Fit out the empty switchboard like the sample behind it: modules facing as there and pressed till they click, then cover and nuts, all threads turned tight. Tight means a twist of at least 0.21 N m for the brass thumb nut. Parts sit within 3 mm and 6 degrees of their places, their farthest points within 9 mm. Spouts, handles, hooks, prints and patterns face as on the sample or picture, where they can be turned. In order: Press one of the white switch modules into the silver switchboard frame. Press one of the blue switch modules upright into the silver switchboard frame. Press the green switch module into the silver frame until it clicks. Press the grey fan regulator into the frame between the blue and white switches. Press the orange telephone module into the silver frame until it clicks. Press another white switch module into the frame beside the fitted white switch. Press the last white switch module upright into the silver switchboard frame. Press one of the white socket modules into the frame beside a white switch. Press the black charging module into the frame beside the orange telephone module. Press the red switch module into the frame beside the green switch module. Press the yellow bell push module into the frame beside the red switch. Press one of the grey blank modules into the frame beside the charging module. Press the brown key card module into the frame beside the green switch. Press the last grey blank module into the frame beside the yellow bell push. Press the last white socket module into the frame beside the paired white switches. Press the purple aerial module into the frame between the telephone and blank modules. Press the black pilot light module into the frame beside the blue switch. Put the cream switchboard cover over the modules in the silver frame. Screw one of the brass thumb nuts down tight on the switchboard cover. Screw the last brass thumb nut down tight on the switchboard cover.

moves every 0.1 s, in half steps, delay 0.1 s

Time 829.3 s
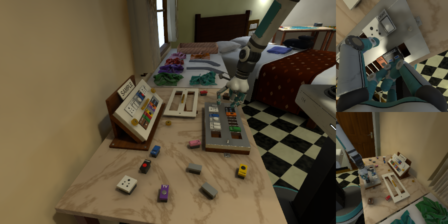C530 R573607450480598502597520487041t500442646i480507590m509512646r492510646l514504616e618458407

R483486586501488498500
R476490612501486498500
R474494626501484498500
R473504629501484498500
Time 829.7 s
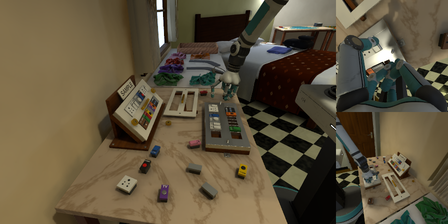C530 R569605470482598501598518496042t500441646i480507590m509513646r492510646l514504616e616462416

R473514631501484496500
R473520631501482496500
R473524629502484499500
R473526621502486499500
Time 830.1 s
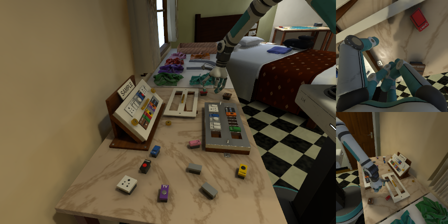C530 R562608500485599498598515509042t500441646i480507590m509513646r492510646l514504616e611476433

R477524608502486499500
R483518576502490499500
R490510545502494501500
R494502521
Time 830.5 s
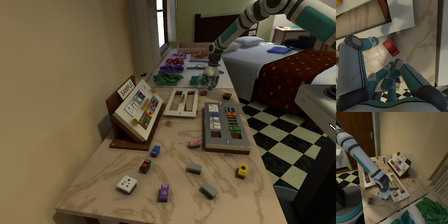C530 R558614520487599496597514518042t500441646i480507590m509513646r492510646l514504616e606495446

hold
R501496498
hold
hold
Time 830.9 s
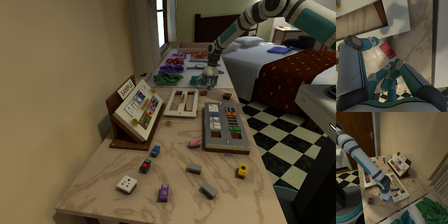C530 R557614522486599497597514519042t500441646i480507590m509513646r492510646l514504616e606497448

hold
hold
R503496497
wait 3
R503514497l502501497
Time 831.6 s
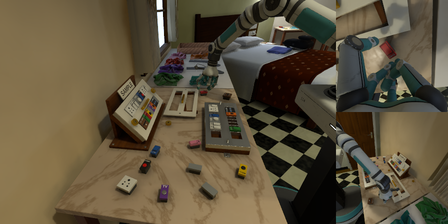C530 R558614522486599497597514519042t500441646i480507590m509513646r492510646l514504616e606497448

R505528497
R503526497
R501516498l502501497
R501506498
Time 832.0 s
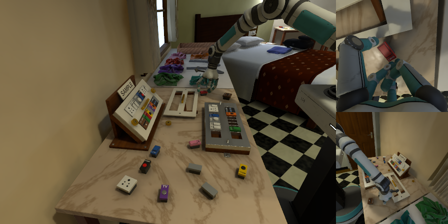C530 R558619522486599497597514519042t500441646i480507590m509513646r492510646l514504617e606499449

hold
R502498499
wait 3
Rt500505500
hold
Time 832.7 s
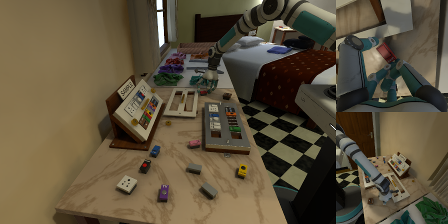C530 R558620522486599497597514519042t500441646i480507590m509513646r492510646l514504617e606500449

Rt500505500
Rt500505500
hold
Rt500504500
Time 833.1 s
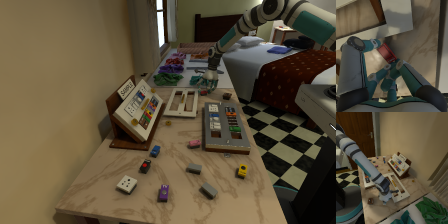C530 R558620522486599497597514519038t500447646i480507590m509513646r492510646l514504617e606500449

Rt500504500
Rt500504500
Rr500499499
Rr500498499
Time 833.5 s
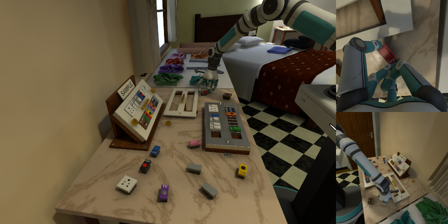C530 R558620522486599497597514519037t500450646i480507590m509513646r491511647l514504617e606500449

hold
hold
Rt500504500
hold
hold
Rt500503500
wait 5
R502488484500490500500l503502496
R503478468500476500500
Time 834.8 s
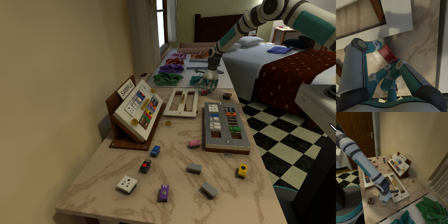C530 R558620522486599497597514520036t500451647i480507590m509513647r491512647l514504617e606500449

R503462443502458501500
R505450421500442500500
R507442406500432500500
R507444398500424500500
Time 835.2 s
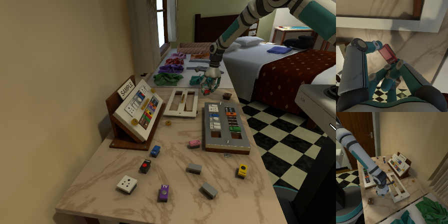C530 R559611507488599493584514553037t500452647i480507590m509513647r491512647l514504617e606489443

R505450396500422500500
R505456396499422498500
R506472394499422498500
R506486394498422499500
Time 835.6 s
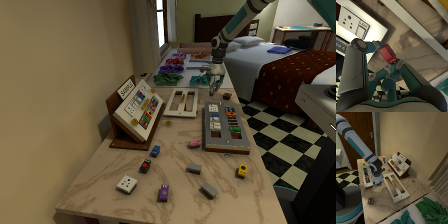C530 R560601485494599488540513591037t500452647i480507590m509513647r491512647l514504617e608475430

R506494394498422499500
R507496396498422499500
R505500396498422499500
R505502396500422500500
